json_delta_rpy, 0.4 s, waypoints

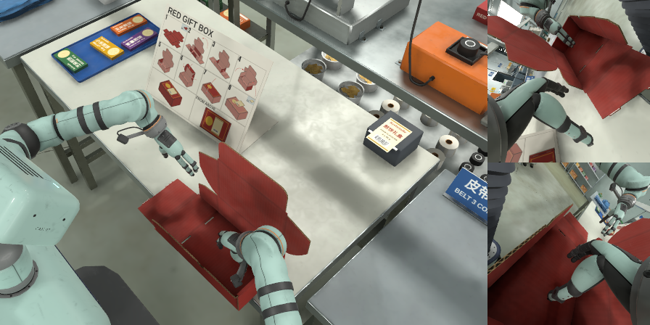R 417 -32 847, 3 1 -100, 4 100 2, 70, tips 13 -2 104, 17 81 106, 4 80 106. L 486 261 881, 17 1 -98, -18 98 -2, 81, tips 13 11 103, 18 -89 104, 3 -89 105. Base. Camera 87 -444 1870, 42 46 -78, 73 -68 -1

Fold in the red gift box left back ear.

{"right": {"position": {"x": -1.2, "y": 1.2, "z": -41.7}, "rotation": {"roll": 0.0, "pitch": -0.3, "yaw": 0.0}, "thumb": {"thumb_x": 0.2, "thumb_y": 0.6, "thumb_z": 0.0}, "index": {"index_x": -0.1, "index_y": 0.0, "index_z": 0.0}, "middle": {"middle_x": 0.0, "middle_y": 0.2, "middle_z": 0.0}}, "left": {"position": {"x": 10.1, "y": -14.8, "z": -27.0}, "rotation": {"roll": 0.0, "pitch": -0.2, "yaw": 0.1}, "thumb": {"thumb_x": 0.1, "thumb_y": -0.3, "thumb_z": -0.2}, "index": {"index_x": -0.1, "index_y": 0.7, "index_z": -0.1}, "middle": {"middle_x": 0.1, "middle_y": -0.2, "middle_z": 0.0}}, "base": {"forward": 0.0, "left": -0.2, "turn_left": 0.0}}
